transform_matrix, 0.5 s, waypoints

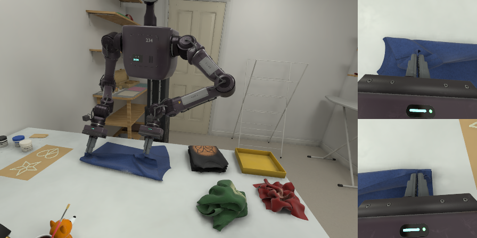R 420 -156 58, 57 0 -82, 0 -100 0, 3. L 378 133 91, 58 0 -82, 0 -100 0, 3. Base. Camera 1092 452 548, -91 -22 -34, -26 96 7
right matrix: 0.824 0.002 0.566 0.420 0.000 -1.000 0.004 -0.156 0.566 -0.003 -0.824 0.058; gripper: 0.003
left matrix: 0.815 0.000 0.579 0.378 0.000 -1.000 0.001 0.133 0.579 -0.001 -0.815 0.091; gripper: 0.003
base: 0.000 0.000 0.000

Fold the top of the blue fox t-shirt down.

right matrix: 0.755 0.001 0.656 0.403 0.000 -1.000 0.000 -0.156 0.656 0.000 -0.755 0.041; gripper: 0.000
left matrix: 0.753 0.001 0.658 0.343 -0.002 -1.000 0.004 0.134 0.658 -0.004 -0.753 0.056; gripper: 0.001
